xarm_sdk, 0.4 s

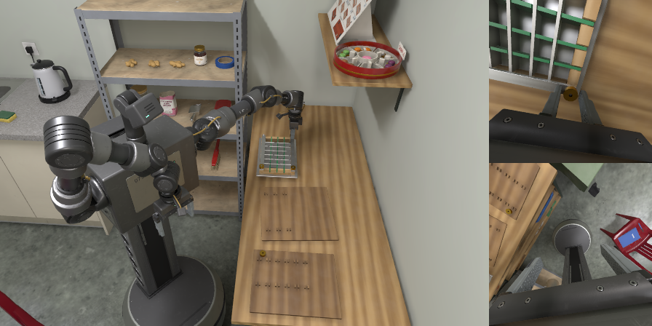R 289 -40 331, 0 0 -100, 0 -100 0, 110. L 31 898 64, 0 0 -100, -66 75 0, 33. Base. Camera 1005 -411 1268, -54 52 -66, 70 72 -1
right.set_servo_cartesian([288.7, -40.4, 331.0, 180.0, 0.0, 0.0])
right.set_gripper_position(850)
left.set_servo_cartesian([31.5, 897.8, 63.7, -179.8, -0.1, -138.6])
left.set_gripper_position(257)
base.move(0.0, 0.0, 0.0)

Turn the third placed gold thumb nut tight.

right.set_servo_cartesian([288.8, -40.6, 331.0, 180.0, 0.1, 0.0])
left.set_servo_cartesian([30.9, 897.5, 64.0, -180.2, 0.1, -173.4])
left.set_gripper_position(2)
